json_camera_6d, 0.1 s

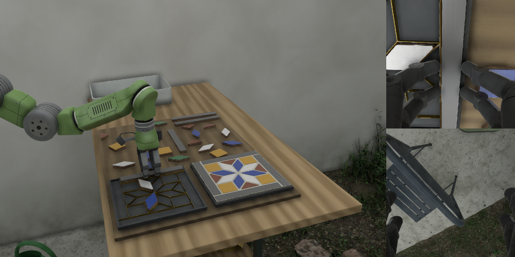R -461 291 609, 5 91 41, 35 -40 85, 126, tips 18 -74 147, 18 74 147, -18 74 147, -18 -74 147. L -139 134 1152, 5 91 41, -31 -37 87, 24, tips 18 20 147, 18 -20 147, -18 -20 147, -18 21 146. Base. Camera 630, -5 -91 -41
{"right": {"position": [-0.461, 0.291, 0.609], "rotation": [-0.937, -0.103, 0.333, 0.346, -0.400, 0.849], "gripper": 0.126, "thumb": [0.018, -0.074, 0.147], "index": [0.018, 0.074, 0.147], "middle": [-0.018, 0.074, 0.147], "ring": [-0.018, -0.074, 0.147]}, "left": {"position": [-0.139, 0.134, 1.152], "rotation": [-0.949, 0.167, -0.266, -0.311, -0.373, 0.874], "gripper": 0.024, "thumb": [0.018, 0.020, 0.147], "index": [0.018, -0.020, 0.147], "middle": [-0.018, -0.020, 0.147], "ring": [-0.018, 0.021, 0.146]}, "base": [0.000, 0.000, 0.000]}

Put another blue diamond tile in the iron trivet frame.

{"right": {"position": [-0.461, 0.291, 0.609], "rotation": [-0.937, -0.102, 0.334, 0.346, -0.400, 0.849], "gripper": 0.126, "thumb": [0.018, -0.074, 0.147], "index": [0.018, 0.074, 0.147], "middle": [-0.018, 0.074, 0.147], "ring": [-0.018, -0.074, 0.147]}, "left": {"position": [-0.138, 0.134, 1.152], "rotation": [-0.949, 0.167, -0.266, -0.311, -0.373, 0.875], "gripper": 0.025, "thumb": [0.018, 0.020, 0.147], "index": [0.018, -0.020, 0.147], "middle": [-0.018, -0.021, 0.147], "ring": [-0.018, 0.021, 0.147]}, "base": [0.000, 0.000, 0.000]}
